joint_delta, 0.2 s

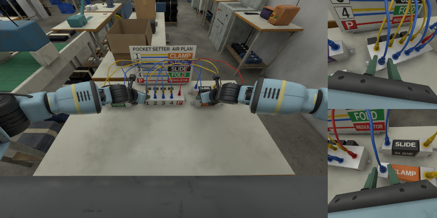R joints 111 47 -111 100 44 -37 60, 625 -211 872, 64 24 -73, 34 -94 -1, 28. L joints 101 36 -100 95 39 -38 55, 634 105 871, 64 -37 -67, -50 -87 0, 28. Torso joints 433. Base. Head 0 52. Camera 174 0 1336, 61 0 -79, 0 -100 0

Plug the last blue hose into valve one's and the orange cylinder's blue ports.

R499501500502499499501499 L499500499500500500500499 B500500500
